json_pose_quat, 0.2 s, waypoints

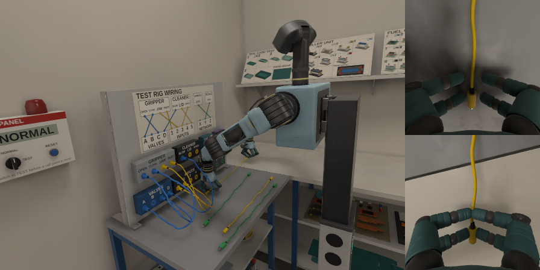R 499 -444 37, 0 0 -100, 98 -20 0, 0, tips 19 -7 108, 19 6 107, -19 11 108, -19 -11 107. L 508 55 -8, 0 0 -100, -99 -12 0, 24, tips 19 20 109, 19 -20 109, -19 -19 109, -19 20 109. Base. Camera -185 959 602, 60 -76 -23, -79 -60 -8
{"right": {"position": [0.499, -0.444, 0.037], "rotation": [0.001, -0.776, -0.631, -0.002], "gripper": 0.000, "thumb": [0.019, -0.007, 0.108], "index": [0.019, 0.006, 0.107], "middle": [-0.019, 0.011, 0.108], "ring": [-0.019, -0.011, 0.107]}, "left": {"position": [0.508, 0.055, -0.008], "rotation": [0.002, 0.747, -0.665, -0.001], "gripper": 0.024, "thumb": [0.019, 0.020, 0.109], "index": [0.019, -0.020, 0.109], "middle": [-0.019, -0.019, 0.109], "ring": [-0.019, 0.020, 0.109]}, "base": [0.000, 0.000, 0.000]}

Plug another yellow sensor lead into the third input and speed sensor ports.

{"right": {"rotation": [0.000, -0.776, -0.630, -0.002], "thumb": [0.019, 0.007, 0.097], "index": [0.019, -0.010, 0.090], "middle": [-0.019, -0.007, 0.090], "ring": [-0.019, 0.007, 0.090]}, "left": {"position": [0.508, 0.055, -0.012], "gripper": 0.014, "thumb": [0.019, 0.015, 0.109], "index": [0.019, -0.015, 0.109], "middle": [-0.019, -0.015, 0.109], "ring": [-0.019, 0.015, 0.109]}}
